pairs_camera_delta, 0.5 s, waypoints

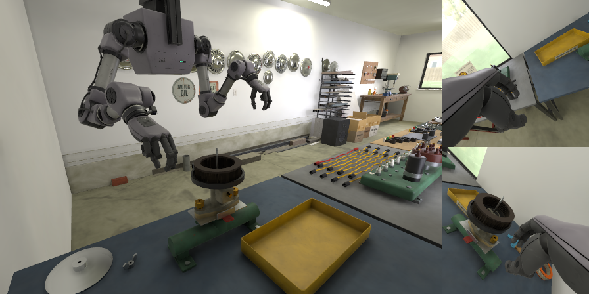R -155 47 567, 13 97 20, 78 2 -62, 38, tips 15 21 124, 23 73 125, 5 73 125, -11 40 65, -27 38 59. L 197 -203 1066, 1 95 30, -75 -19 63, 41, tips 15 -19 124, 23 -75 126, 5 -75 125, -11 -40 66, -27 -38 59. Base. Camera 466, -1 -96 -30

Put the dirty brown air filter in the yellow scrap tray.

R: position x=+96 y=-70 z=+25 rotation rx=-1.8 ry=-0.5 rz=-2.7 grip=+1 thumb thumb_x=+0 thumb_y=+0 thumb_z=+0 index index_x=+0 index_y=-1 index_z=+0 middle middle_x=+0 middle_y=+0 middle_z=+0 ring ring_x=+0 ring_y=+0 ring_z=+0 little little_x=+0 little_y=+0 little_z=+0 | L: position x=+0 y=+0 z=+0 rotation rx=-0.1 ry=+0.0 rz=+0.1 grip=+1 thumb thumb_x=+0 thumb_y=+0 thumb_z=+0 index index_x=+0 index_y=+0 index_z=+0 middle middle_x=+0 middle_y=-1 middle_z=+0 ring ring_x=+0 ring_y=+0 ring_z=+0 little little_x=+0 little_y=+0 little_z=+0 | base forward=+0 left=+0 turn_left=+0.0
